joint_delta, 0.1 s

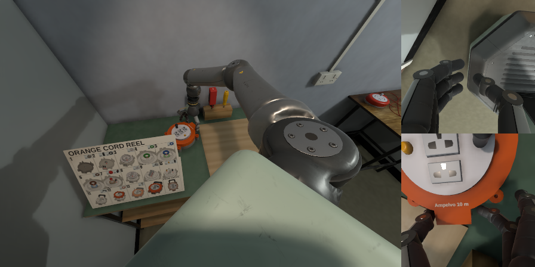R joints 80 46 -111 51 -63 22 104, 582 -456 850, -3 18 -98, 100 -8 -4, 66, tips 0 -62 145, 23 78 145, 0 21 147, -23 86 142. L joints 19 24 -128 48 0 -18 -145, 121 283 435, 1 -1 -100, 1 -100 1, 13, tips 0 17 145, 23 -15 147, 0 -15 147, -23 -15 147. Torso joints 819. Base. Head -46 52. Camera 107 -55 1539, 43 -44 -79, -72 -70 0

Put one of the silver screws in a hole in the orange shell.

R503503502507497497502499t500501500i500501499m500501499r500502499 L500500500500500500500501t500500500i500499500m500499500r500499500 B500500500
